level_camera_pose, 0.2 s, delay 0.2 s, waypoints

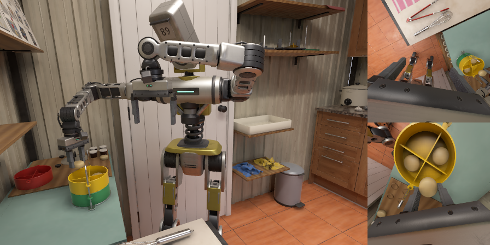R -461 356 803, -1 100 0, -37 0 -93, 43. L -94 139 622, 0 100 0, -97 0 24, 110. Base. Camera 503, -1 23 97, 100 3 0
R385589451499600500463500407043 L476535406500600500403500524110 B500500500

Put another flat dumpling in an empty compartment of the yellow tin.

R387592448500600500463499407042
